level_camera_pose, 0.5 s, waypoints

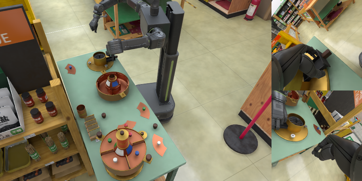R -351 998 1634, 0 100 1, -55 1 -84, 0, tips 8 40 102, 18 39 104, 5 37 57, -9 35 51, -18 33 46. L -200 1144 1442, -1 100 0, 34 0 -94, 51, tips 12 -7 104, 20 -71 105, 5 -71 105, -8 -34 54, -18 -33 48. Base. Camera 1170, 1 74 68, 100 -1 0
R412749658500600501445501416000t500500500i500500500m500500500r500500500l500500500 L450786611499600500534500406051t500500500i500500500m500500500r500500500l500500500 B500500500

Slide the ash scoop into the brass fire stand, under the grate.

Rt502500500m500500501l500500501 L450776610500600500535500406051t500502500i500499500m500499500r500501501l501500502
